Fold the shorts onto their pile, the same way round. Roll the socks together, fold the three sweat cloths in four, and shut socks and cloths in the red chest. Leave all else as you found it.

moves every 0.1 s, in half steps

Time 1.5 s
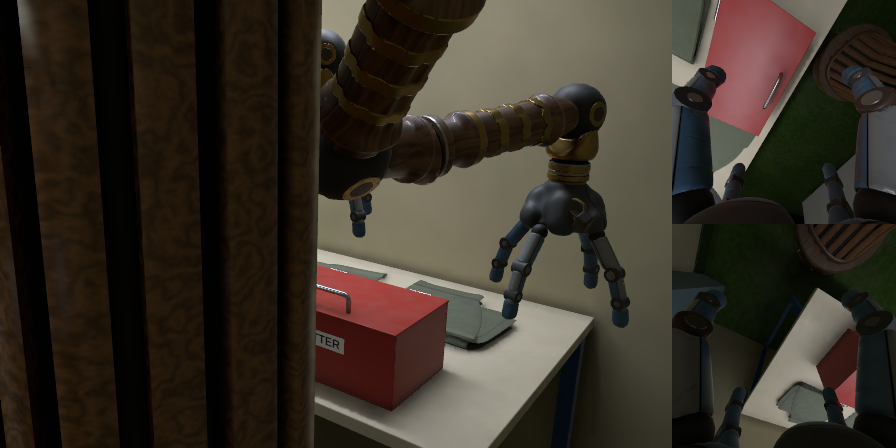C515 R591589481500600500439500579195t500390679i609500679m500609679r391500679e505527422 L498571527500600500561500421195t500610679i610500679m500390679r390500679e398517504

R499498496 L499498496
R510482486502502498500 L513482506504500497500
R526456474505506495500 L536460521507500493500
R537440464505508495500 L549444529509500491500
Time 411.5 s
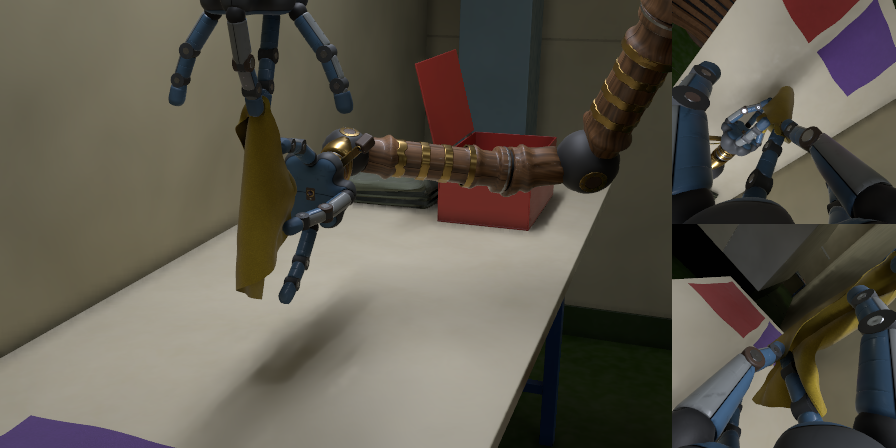C517 R481589556468518407405495532000t500488683i616500677m500505681r385500677e608583627 L474543541500600500468500405000t500508682i616500677m501490684r385500677e478459437

R516496553526498496500e497458562 L504518520
R516492553526496496500e495458560 L504518522
R516494553524496498500e496458554 L506518523
R516494551524498498500 L504518520
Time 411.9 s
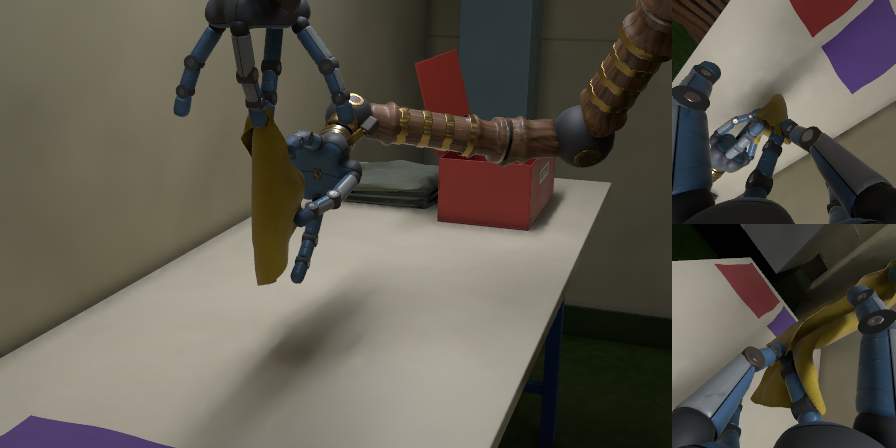C517 R484589569470536412405491529000t500488683i616500677m500505681r385500677e609575639 L475547546500600500468500405000t500508682i616500677m501490684r385500677e476461442

R516492551526498496500 L504516520
R516492551526498496500 L504516520
R514492549526496498500 L504516520
R513488545526494498500e484448549 L506518521e496510528
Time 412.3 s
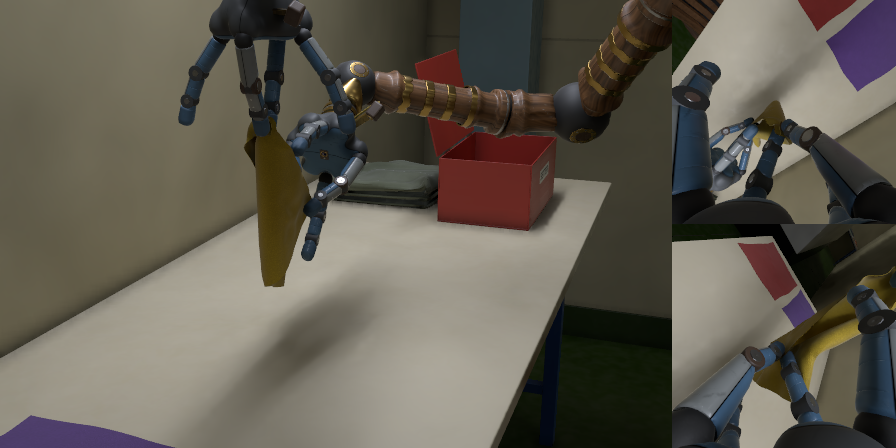C517 R487588580473554420404488525000t500488683i616500677m500505681r385500677e609566649 L475551551500600500468500405000t500508682i616500677m501490684r385500677e475464447

R511484541528490500500e478442548 L504518520
R511482539530490500500e476440544 L504516520
R511482539530490500500 L505516518
R511482541528490500500 L505518518
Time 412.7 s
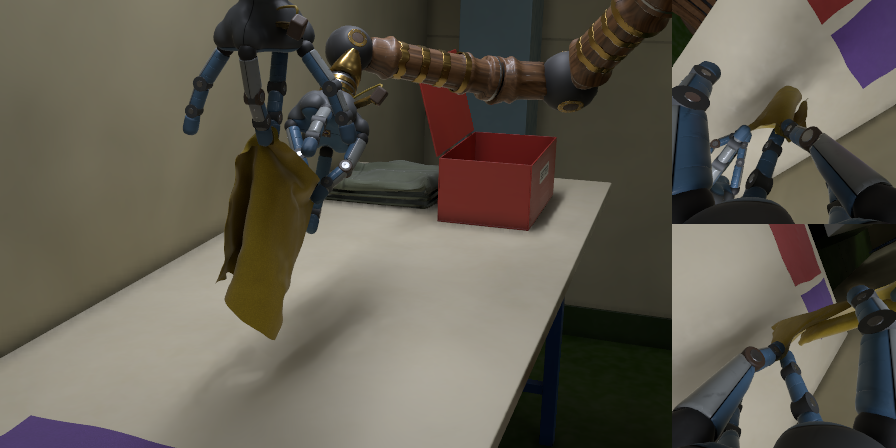C517 R489585590478570432402483514000t500488683i616500677m500504681r385500677e606554660 L476556556500600500468500405000t500508682i616500677m501490684r385500677e474466452

R511482539528490500500 L504518520
R511482539530490500500 L504516520
R511482537528490500500 L505516518
R508482531526490498500e474442526 L505516516
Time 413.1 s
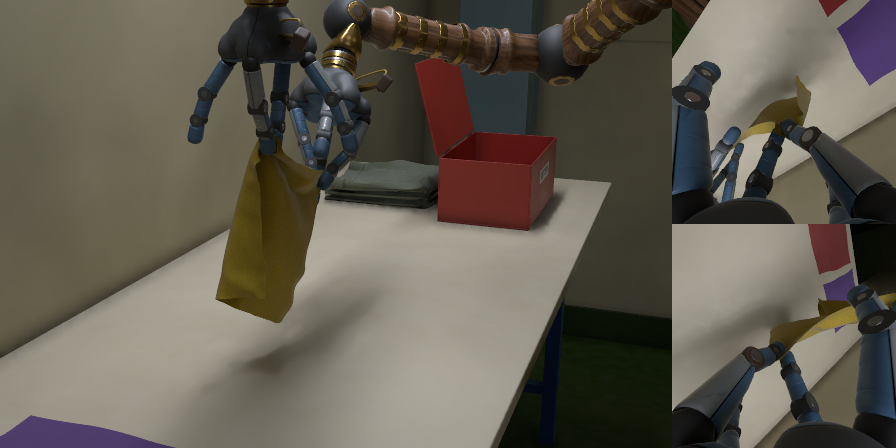C517 R492582600482583447402481503000t500488683i616500677m500504681r385500677e603542666 L476560561500600500468500405000t500508682i616500677m501490684r385500677e473469458

R504482524524490498500 L503514514
R504480520524490498500 L503512514
R504480520524490496500 L505514514
R504480520524490496500 L505514514e500506524
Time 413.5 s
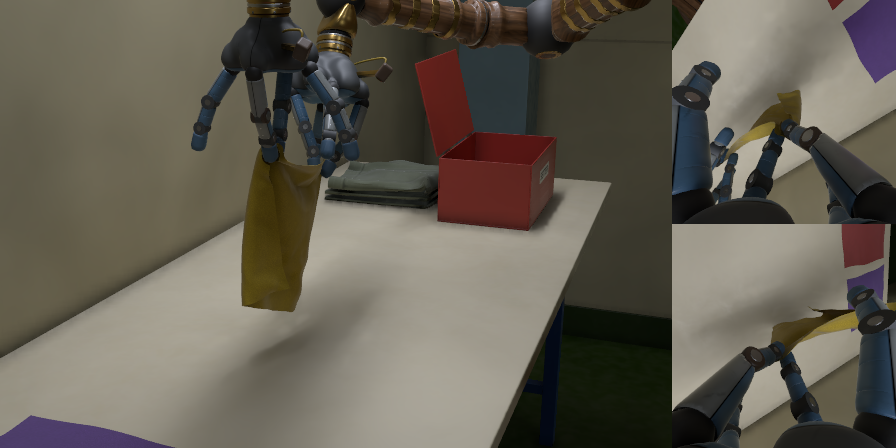C517 R492578606488592462402483492000t500488683i616500677m500504681r385500677e598531670 L477563565500600500468500405000t500508682i616500677m501490684r385500677e473472462

R504480520522488496500 L503514514e500506526
R506482521522488496500 L503512516e498514520
R504482520524490498500 L505512514
R503478518522492496500 L505514514
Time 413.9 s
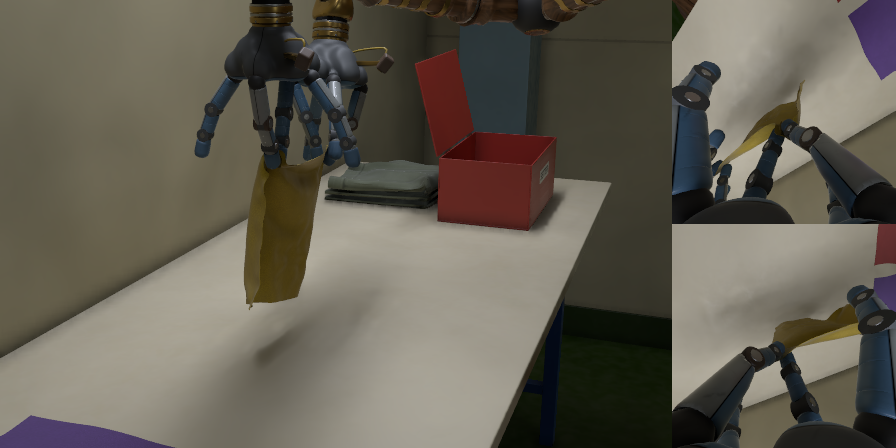C517 R493575612492597478402488482000t500488683i616500677m500504681r385500677e593520672 L477567569500600500468500405000t500508682i616500677m501490684r385500677e473474466

R503476514523492494500 L503514514
R501476512523494494500 L503514514
R501478512521494494500 L503512512
R502486506512496495500 L504506506
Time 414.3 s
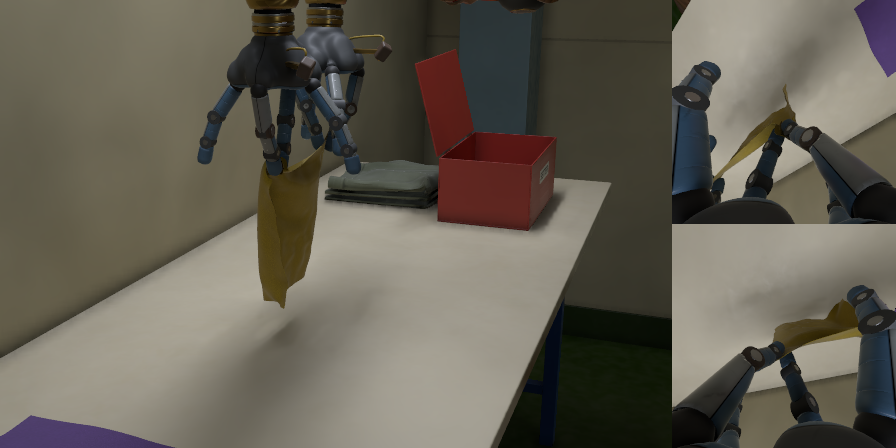C517 R493570616497600492403495476000t500488683i616500677m500504681r385500677e586510673 L477570572500600500468500405000t500508682i616500677m501490684r385500677e473476470

L502500500
R504498498502500500500
hold
R502498496
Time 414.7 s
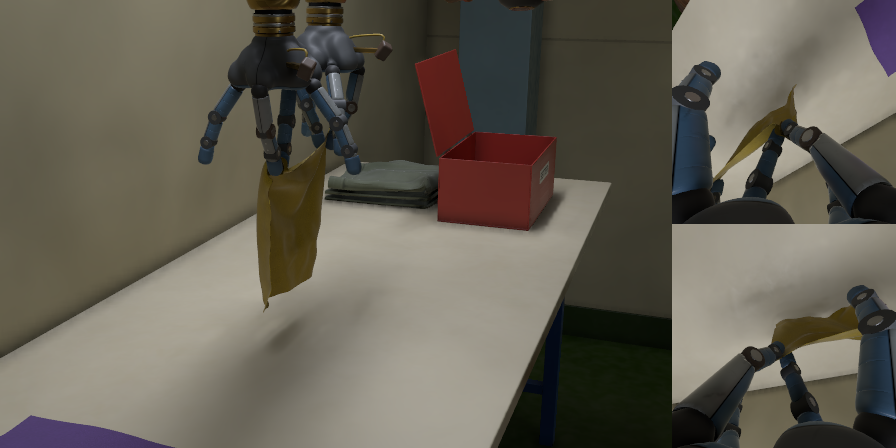C517 R494570616497600493403496476000t500488683i616500677m500504681r385500677e586509673 L478570573500600500468500405000t500508682i616500677m501490684r385500677e473476470

hold
R498498494
R498498494 L498500496
R500498494
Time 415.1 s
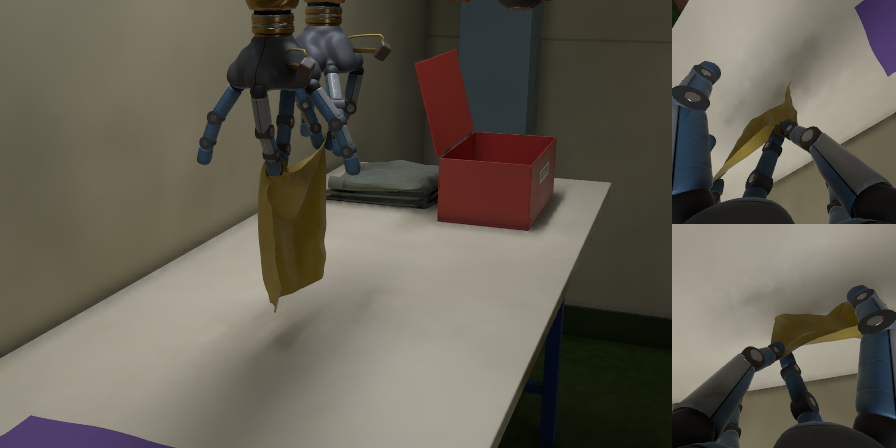C517 R493570615497600493403496476000t500488683i616500677m500504681r385500677e585509672 L477570572500600500468500405000t500508682i616500677m501490684r385500677e473477470

L500498496
hold
hold
hold
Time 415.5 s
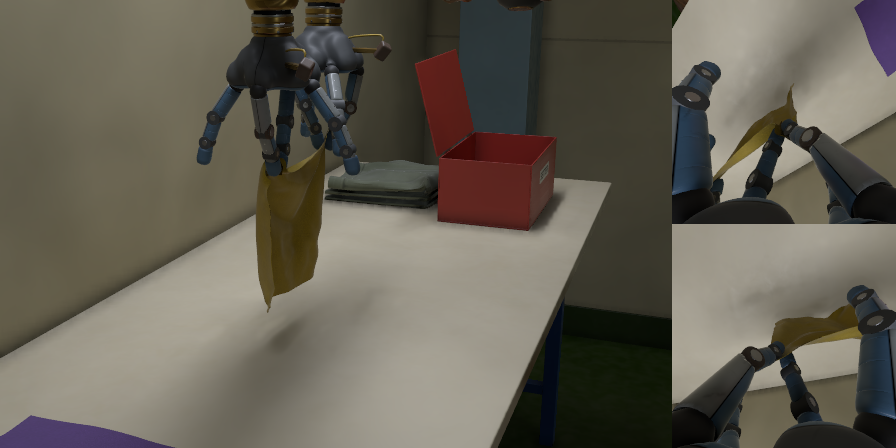C517 R493570615497600493403496476000t500488683i616500677m500504681r385500677e585509672 L477570572500600500468500405000t500508682i616500677m501490684r385500677e473477470

hold
hold
hold
hold
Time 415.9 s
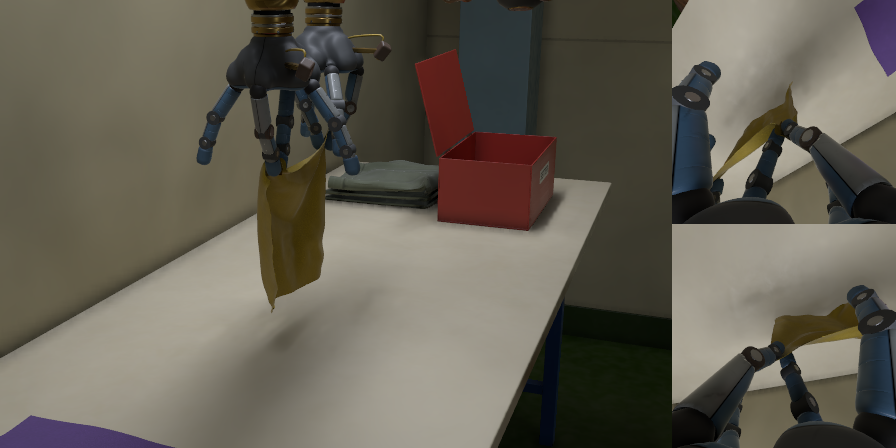C517 R493570615497600493403496476000t500488683i616500677m500504681r385500677e585509672 L477570572500600500468500405000t500508682i616500677m501490684r385500677e473477470

hold
hold
hold
hold
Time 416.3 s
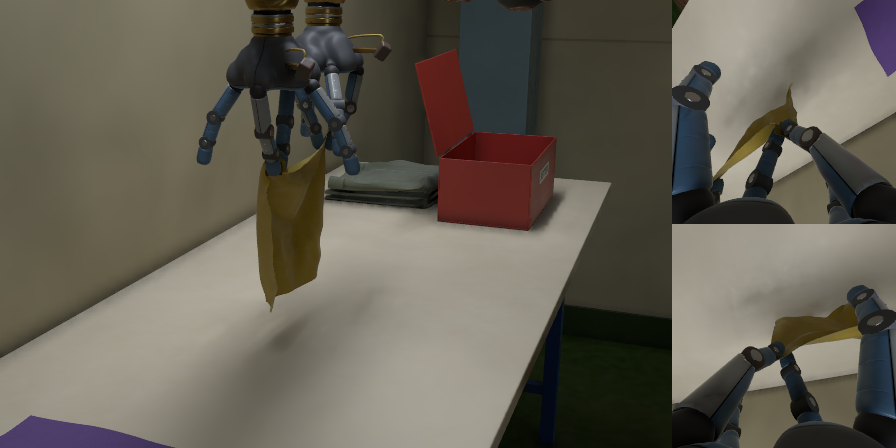C517 R493570615497600493403496476000t500488683i616500677m500504681r385500677e585509672 L477570572500600500468500405000t500508682i616500677m501490684r385500677e473477470

hold
hold
hold
R496508500504496498500e484492495 L496508498
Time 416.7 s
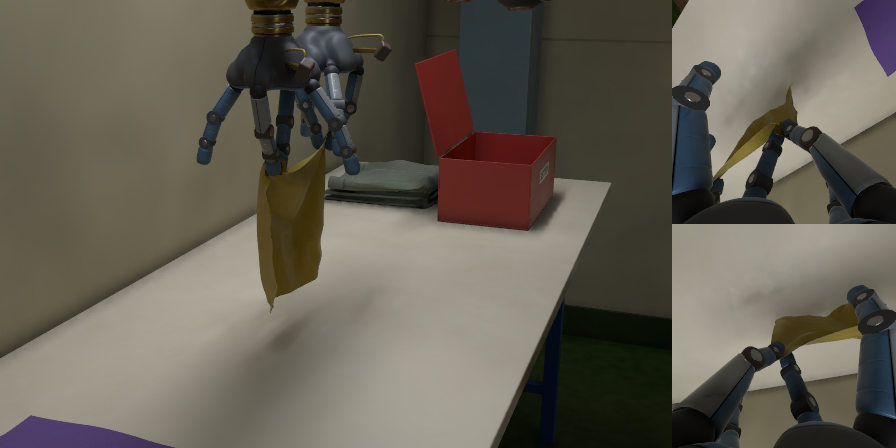C517 R493570615498600494403496475000t500488683i616500677m500504681r385500677e585509672 L477570573500600500468500405000t500508682i616500677m501490684r385500677e473477470

R492518501508494497500 L492518497
R490522501508494497500 L490522497
R494522500508494499500 L492522495
R510530495506496498500 L509530491e500514506
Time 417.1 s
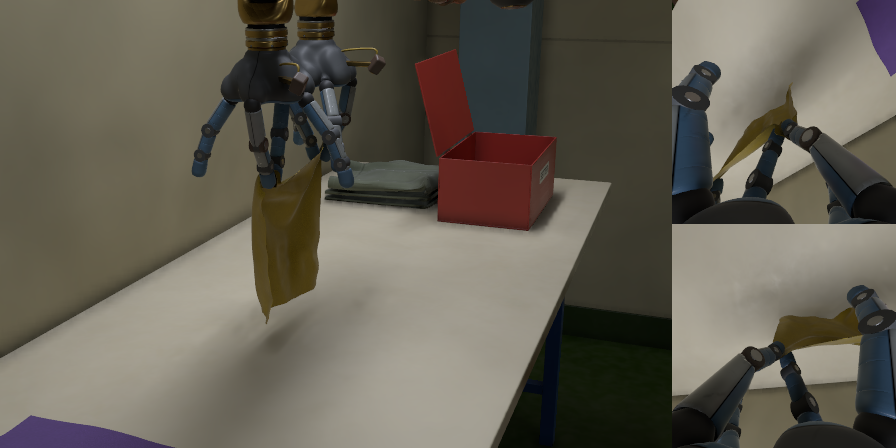C517 R492576616500600499404500471000t500488683i616500677m500504681r385500677e581508671 L475575572500600500468500405000t500508682i616500677m501490684r385500677e472480471

R527538488 L525540486
R535542487 L533542485
R535540487 L535542485
R533538487e518520503 L533540485
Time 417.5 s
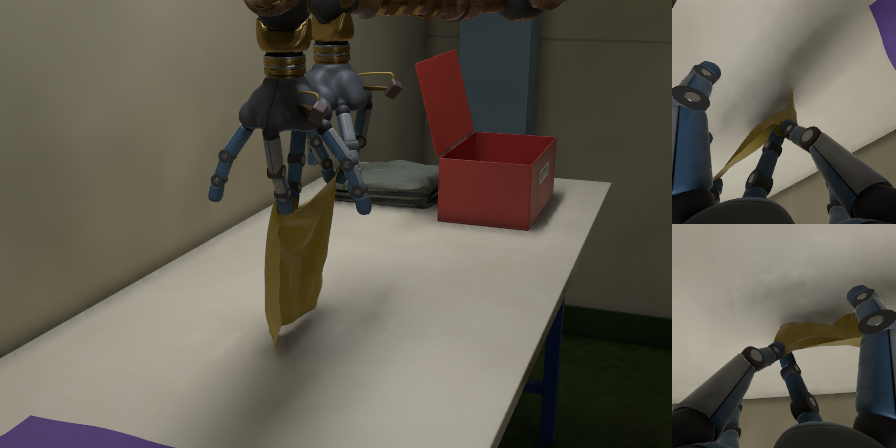C517 R499585614500600500404500471000t500488683i616500677m500504681r385500677e585514671 L482585570500600500468500405000t500508682i616500677m501490684r385500677e472484470

R531536486 L531538484
R533534485 L531536482e500518502
R533534487 L533534483e500514504
R533536487 L533534485
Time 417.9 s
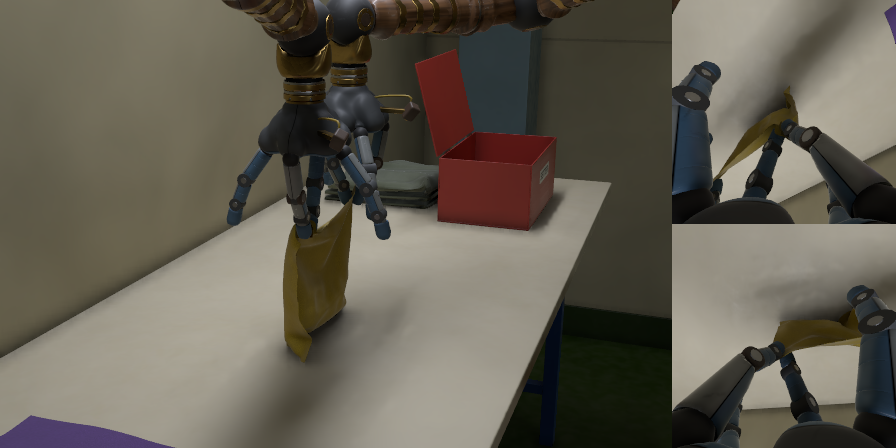C517 R505594611500600500404500471000t500488683i616500677m500504681r385500677e589518672 L489593567500600500468500405000t500508682i616500677m501490684r385500677e472487470

R533534487 L533534485
R533534487 L533536485
R533534487 L533536485
R535536485 L533536485
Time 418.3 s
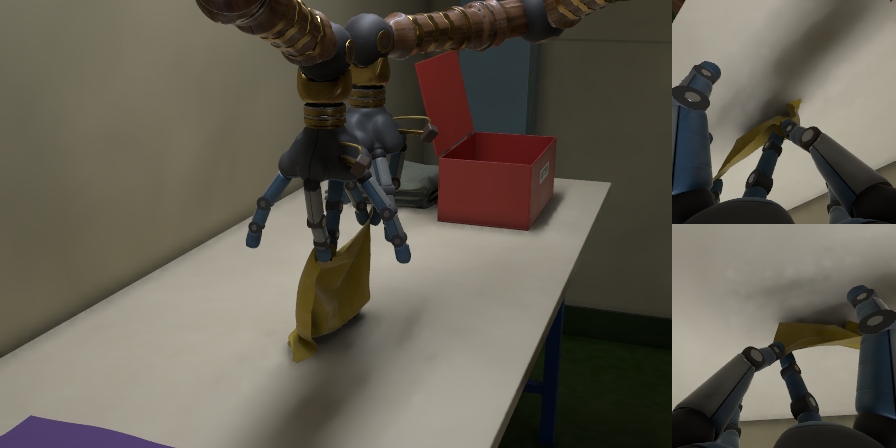C517 R513602608500600500404500471000t500488683i616500677m500504681r385500677e594524672 L496601565500600500468500405000t500508682i616500677m501490684r385500677e472493470

R535534485 L535534483e502518506
R535534485 L535534483
R535534485e518516499 L535534483
R535534487e518514499 L535536483
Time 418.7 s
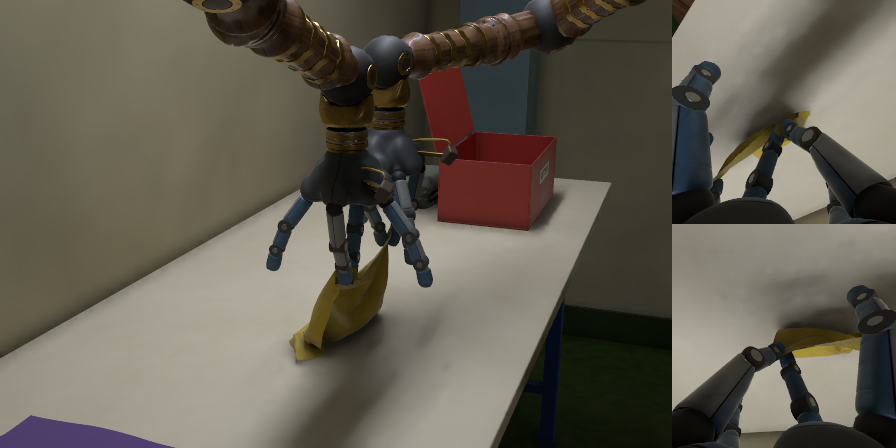C517 R520610605500600500404500471000t500488683i616500677m500504681r385500677e599528672 L504609562500600500468500405000t500508682i616500677m501490684r385500677e472497471

R535534485 L535536485
R535536485 L535536483
R537534487 L535534483
R535534487 L535534485
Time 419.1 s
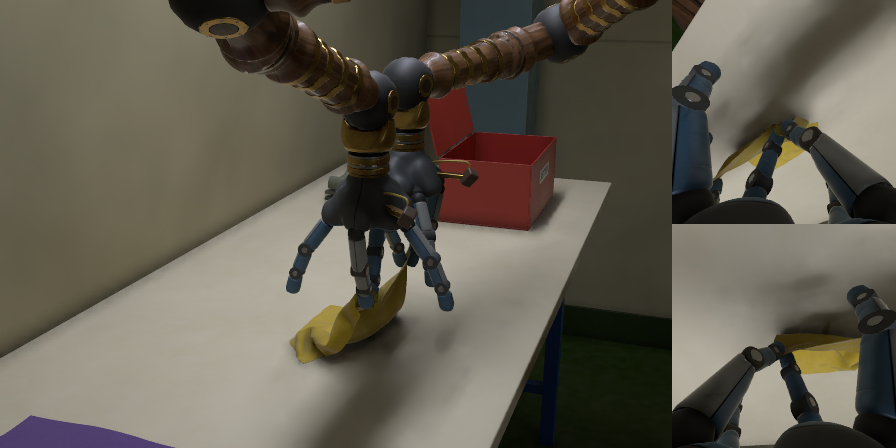C517 R528618603500600500404500471000t500488683i616500677m500504681r385500677e604533671 L511618559500600500468500405000t500508682i616500677m501490684r385500677e473503472

R535534485 L535536483
R535534485 L535536483e505524510
R535534485 L535536483
R535536485 L535534485
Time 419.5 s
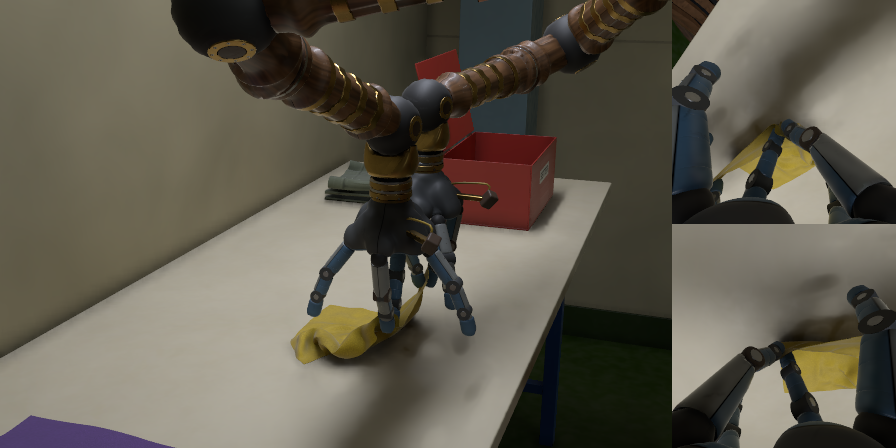C517 R535626599500600500404500471000t500488683i616500677m500504681r385500677e609538670 L519626556500600500468500405000t500508682i616500677m501490684r385500677e474509473

R535536487 L535534485
R535534487 L535536483
R535532485e514510497 L533534483
R531524486 L529526486
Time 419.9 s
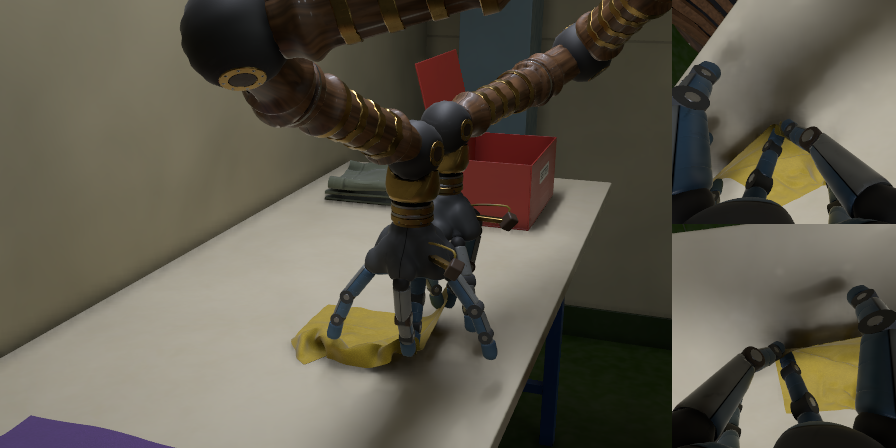C517 R543634597500600500404500471000t500488683i616500677m500504681r385500677e614541669 L526633553500600500468500405000t500508682i616500677m501490684r385500677e476516474

R525516490 L525516488
R523512492 L523514488
R523512490 L523514488e503508508
R521512490 L521512490e503508508
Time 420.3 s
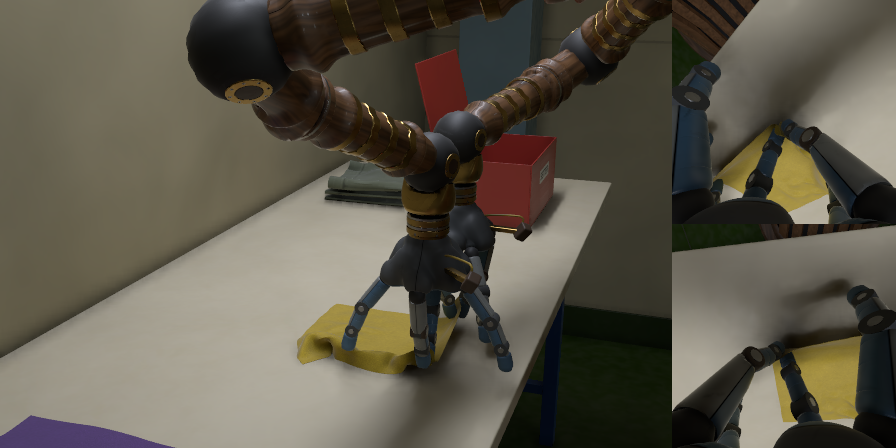C517 R548637595500600500404500471000t500488683i616500677m500504681r385500677e617543668 L531637551500600500468500405000t500508682i616500677m501490684r385500677e477519475

R521512492 L519510491
L513508493
R504500498
hold
L500498496
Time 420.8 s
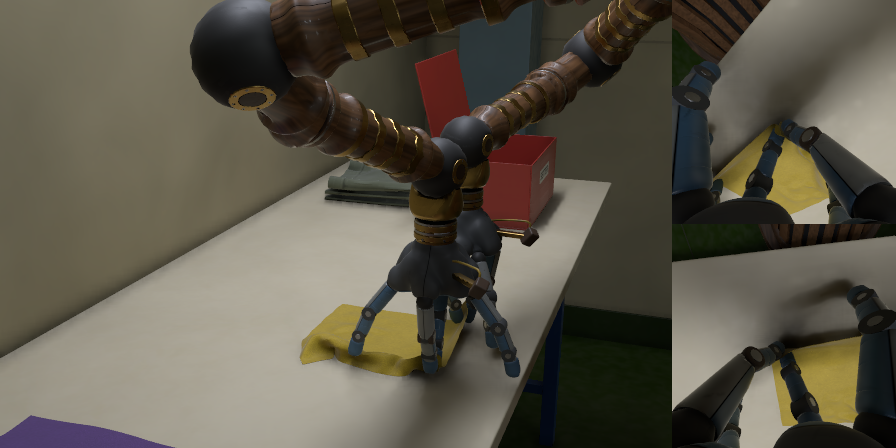C517 R550639594500600500404500471000t500488683i616500677m500504681r385500677e618544668 L533638551500600500468500405000t500508682i616500677m501490684r385500677e478521476

hold
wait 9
R508498501t500529481i501500500m500465477r499500499 L499498490t500473483i501500500m499539474r499500500
R514496505t500513490i510500495m500481487r489500495 L497498484t500487490i510500495m499523484r489500495
R517496507t500497495i517500491m500507497r480500488 L498498480t500508497i517500491m499496496r480500489
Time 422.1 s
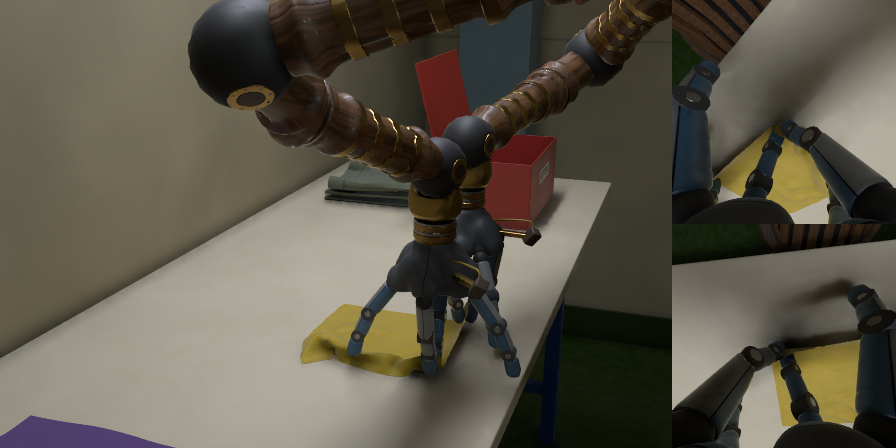C517 R551638594500600500404500471000t500488682i618500676m501505682r383500676e620543668 L533638550500600501468501405000t500507681i618500676m501489684r382500676e477521474

R519496510t500487498i521500487m499522498r474500484 L498498476t500519498i521500487m499491494r481500489
R519496510t500482501i517500489m495523497r479500485 L496498476t500521501i516500489m498484495r484500489
R516496505t500485500i514500489m497522499 L495498482t500516500i514500489m499481498r487500490
R510498501t500494499i510500492m500510500 L499498490t500506500i509500493m500488501r490500492
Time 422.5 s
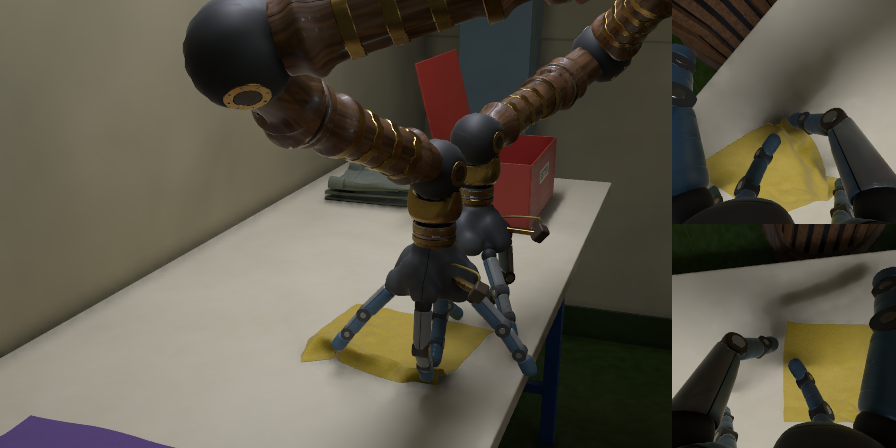C517 R554638597500600500404500471033t500474680i640500663m500526678r357500660e623541670 L532638545500600500468500405030t500526679i639500663m500476678r360500663e477520471

Rm500502500r497500497 Lm500496501
Li503500497
Rr496500496 Lr499500499
Li501500499
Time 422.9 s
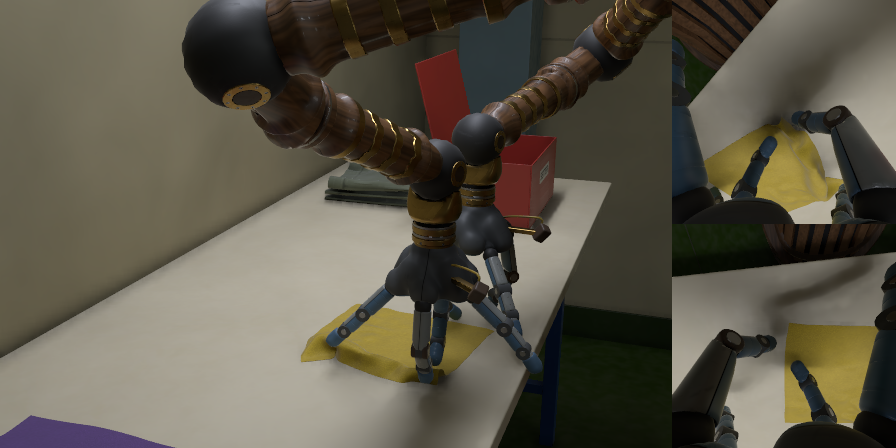C517 R555638597500600500404500471037t500472679i646500657m500528678r357500660e624541670 L532638545500600500468500405037t500528679i645500658m500472679r355500658e477520471

hold
hold
R500498498r497500497 Lr498500498
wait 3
R504488500r497500497 L500490494
R508478503 L499480488
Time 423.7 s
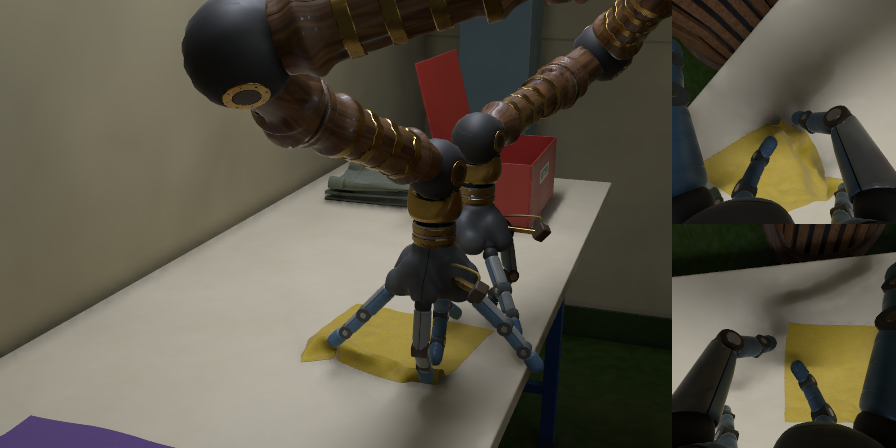C517 R555637597500600500404500471036t500472679i646500657m500528678r358500661e624541670 L532637545500600500468500405037t500528679i646500657m500472679r356500659e477520470

R508476503 L499476486
R506476502r497500497 L499476486
R506476502 L499476488e494478494
R506476502r497500497 L497476488500498500500
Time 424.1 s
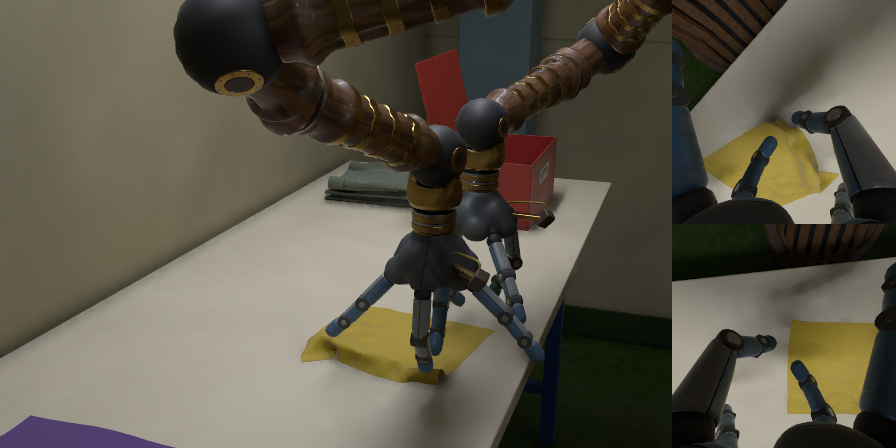C517 R556632598500600500404500471036t500472679i646500657m500528678r360500663e626538672 L531632542500600500468500405037t500528679i646500657m500472679r356500659e475516468

R501474510r497500497 L491474487500486500500
R495468516500502500500r494500495 L485470487500474500500
R493466517 L483468485500468500500
R492466519500502500500 L483466487500468500500
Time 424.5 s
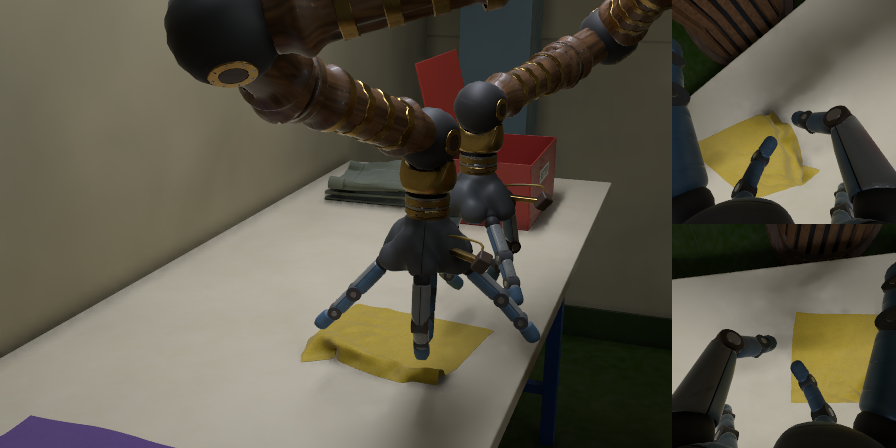C517 R556625601500600500404500471036t500472679i646500657m500528678r357500661e627533674 L529625540500600501484500401037t500528679i646500657m500472679r356500659e474514461

R492468519 L481466486500468500500e498490470
R492468519500502500500 L483468489500468500500e498490472
R492466519500504500500 L483468487500468500500e500492472
R492466519 L483466487500468500500e500490472
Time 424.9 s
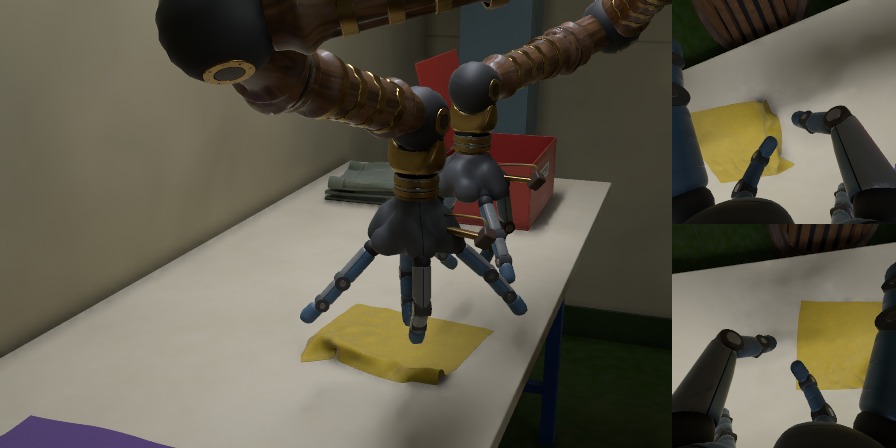C517 R554618606500600500404500473036t500472679i646500657m500528678r354500658e629529676 L524618537500600500509500400037t500528679i646500657m500472679r356500659e474512454

R493466517502502500500 L483466487500468500500
R493468517 L483468487500468500500
R492468519500502500500 L483468487500468500500
R493470517 L483470487500470500500
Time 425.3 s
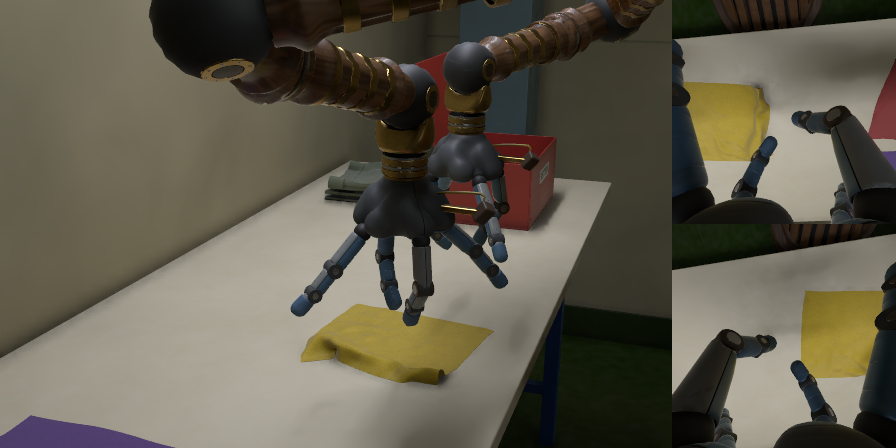C517 R552611611500600500403500475036t500472679i646500657m500528678r354500658e630524678 L520611535500600500534501406037t500528679i646500657m500472679r356500659e474510446

R497480510500502500500 L491482491498482500500
R500492502 L498494496
hold
hold
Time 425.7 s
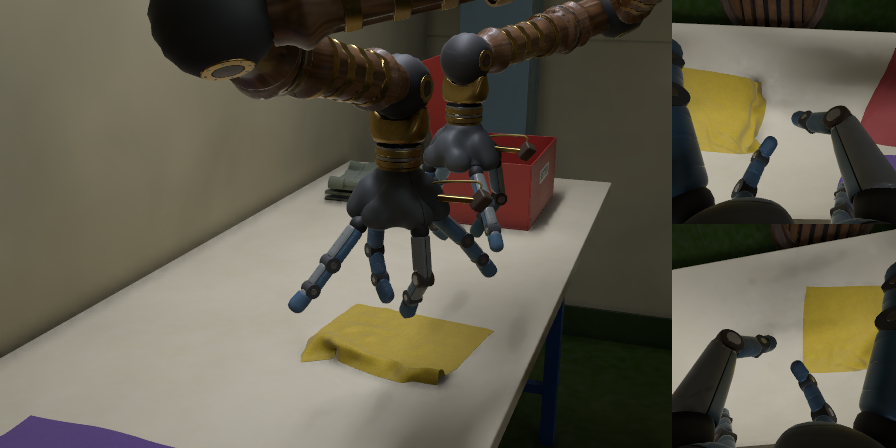C517 R551609612500600500403500476036t500472679i646500657m500528678r354500658e630522678 L519609534500600500541500409037t500528679i646500657m500472679r356500659e474510445

R478506496502486500500t500498500m500502500 L509506509502508500500t500501499m500498500
R454512494502474500500 L519512518502514500500
R446514494500470500500 L522514522500514500500t500501500e497504542
R446514494500470500500 L522514522500514500500
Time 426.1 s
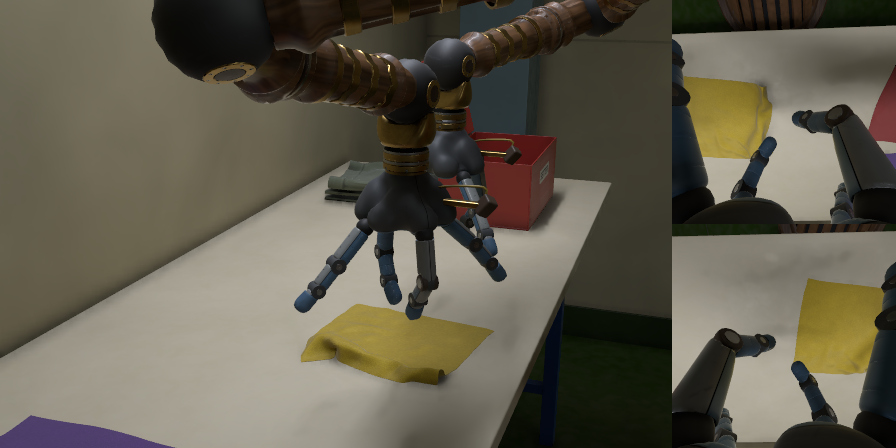C517 R543611612500600500408500460040t500470679i646500657m500530678r354500658e621521678 L522611538500600500534500406039t500529679i646500657m500470679r356500659e474511450

R448512494500470502500 L522514522500516500500
R448510494500470502500e442490495 L524514522500516500500
R448512494500472502500e440488493 L524512522502514500500
R448512492500472500500e441496489 L523514520502514500500
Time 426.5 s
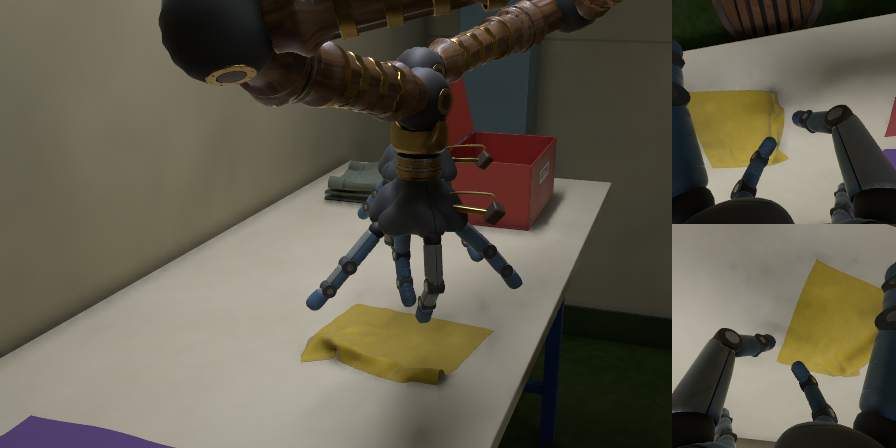C517 R531615611500600500420500440040t500470679i646500657m500530678r354500658e608519677 L527614543500600500523500403039t500529679i646500657m500470679r356500659e474513459

R448512494500470500500e445498488 L523514520500516500500
R448514494500470502500e447494488 L522514522500516500500
R448514494500470502500e449498486 L522512522502514500500
R450514492502470502500e449500484 L522514522502514500500
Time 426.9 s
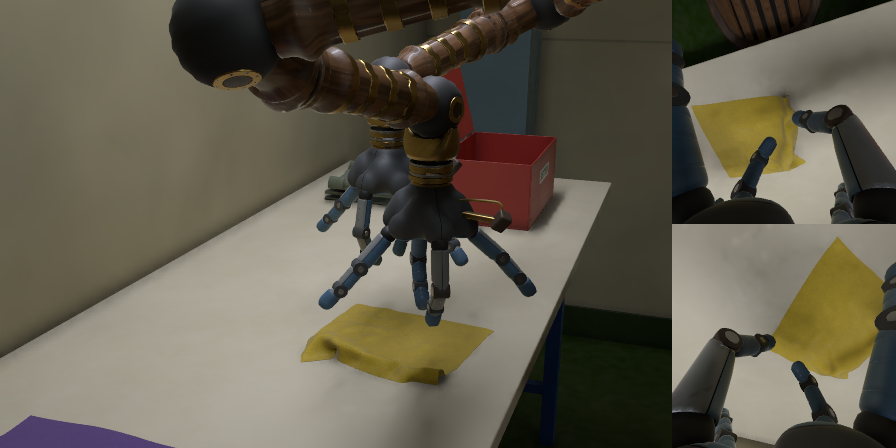C517 R519618610501600500436500423040t500470679i646500657m500530678r354500658e596518674 L531618548500600500511500401040t500529679i646500657m500470679r356500659e475515467

R460516479502472502500e449502482 L520518524500512500500
R466522467500474502500 L520522524500510500500
R471524462500476502500 L520526526500510500500
R471524460500476502500 L520526526502510500500
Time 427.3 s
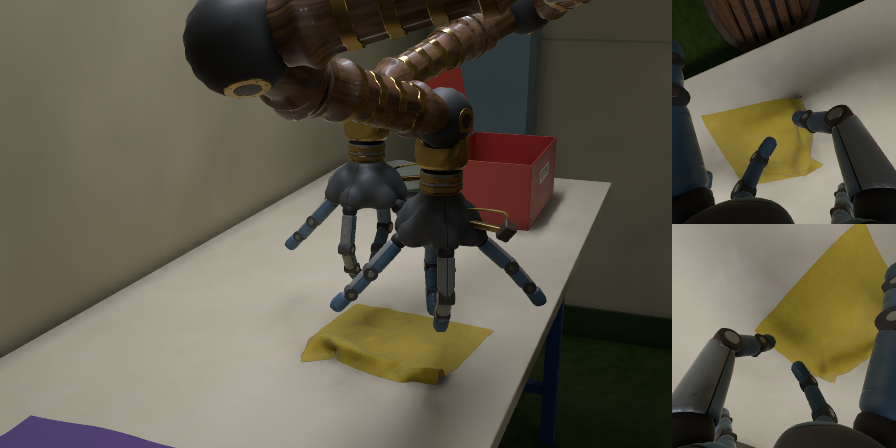C517 R511623605500600500453500412040t500470679i646500657m500530678r354500658e585520670 L536623554500600499502499400039t500529679i646500657m500470679r356500659e477519476

R471526460500474500500 L520526526502510500500
R473526460500474500500 L520524526502510500500
R471524460500474502500 L520526526500510500500
R471524462500474502500e452508470 L520526526500510500500e513512537
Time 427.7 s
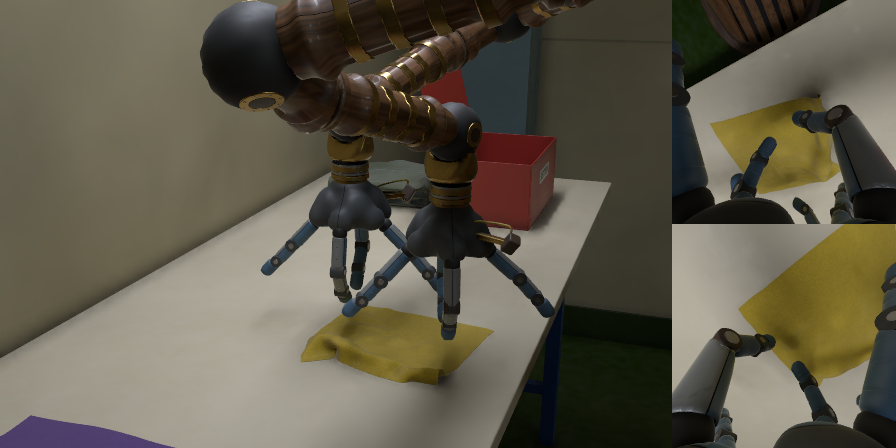C517 R504629596500600500472500404040t500470679i646500657m500530678r354500658e575523663 L540629561500600499494499400040t500529679i646500657m500470679r356500659e480523484

R471524462500474502500 L520524526502510500500e513510535
R473522464502476502500 L518524523502508500500
R484522475502486502500 L513524513502504500500
R497522490 L504522502
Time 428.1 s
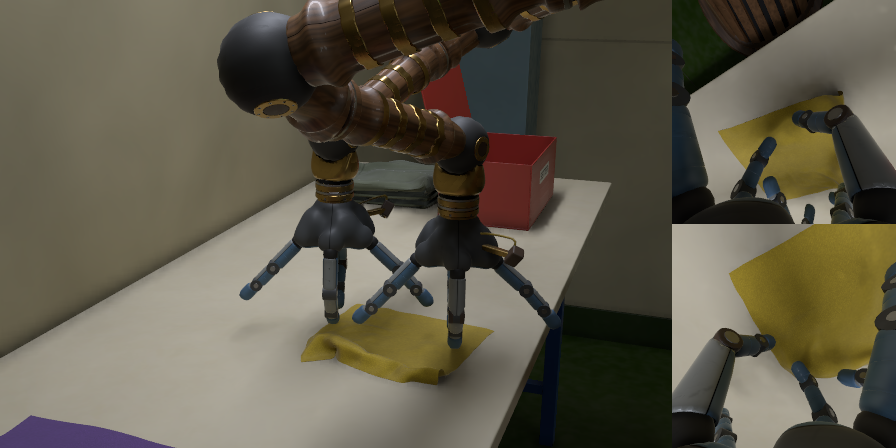C517 R498635589500600500488500401040t500470679i646500657m500530678r354500658e567525657 L543635566500600500489500401040t500529679i646500657m500470679r356500659e483526491

R502520498 L500520498
R502520500 L502520498
R502520498500500500500 L502520498
R502518498 L500518498
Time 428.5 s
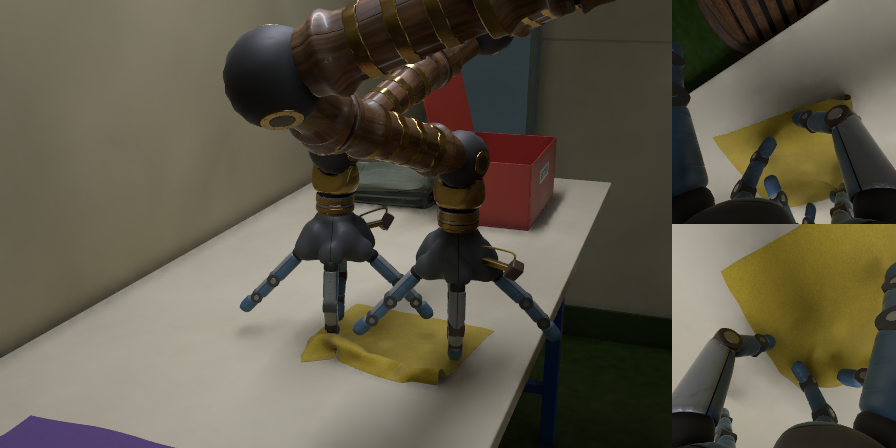C517 R499640589500600500488500401040t500470679i646500657m500530678r354500658e567528656 L543639566500600500489500401040t500529679i646500657m500470679r356500659e484529491

R500510498 L500510498
hold
hold
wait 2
Rt500505500m500496500 Lt500494500m500505500r498500498
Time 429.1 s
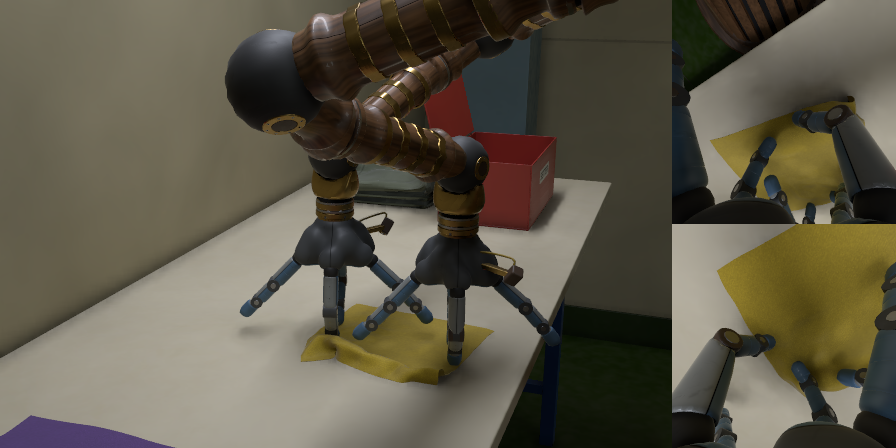C517 R498641589500600500488500401040t500470679i646500657m500530678r354500658e567529656 L543641566500600500489500401040t500529679i646500657m500470679r356500659e484530491

hold
Rt500505500 Lt500494500m500505500
Rt500505500m500496500 Lt500494500m500505500
Rt500505500m500496500 Lt500494500m500505500
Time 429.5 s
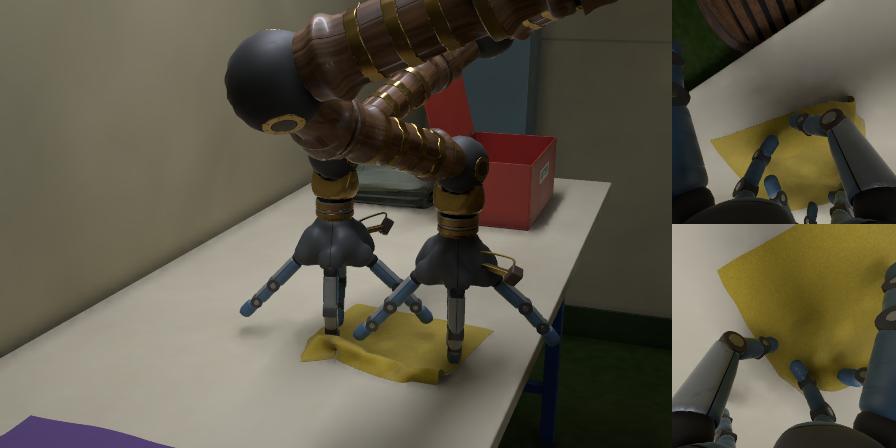C517 R498641589500600500488500401030t500476679i646500657m500526678r354500658e567529656 L543641566500600500489500401027t500522679i646500657m500475679r357500660e484530491

Rt500505500m500496500 Lt500494500m500505500
Rt500505500m500496500 Lt500494500m500506500
Rt500505500m500496500 Lt500494500m500506500
Rt500505500m500495500 Lt500494500m500506500
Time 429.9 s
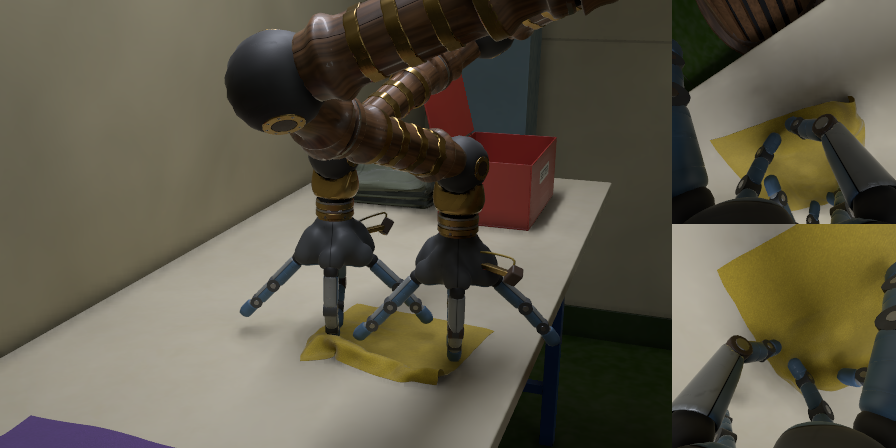C517 R498641589500600500488500401020t500482679i646500657m500521679r354500658e567529656 L543641566500600500489500401013t500515679i646500657m500482679r357500660e484530491

Rt500505500m500495500 Lt500494499m500506499
Rt500505500m500495500 Lt500494499m500506499
Rt500505500m500495500 Lt500495500m500506500
Rt500505500m500495500 Lm500505500
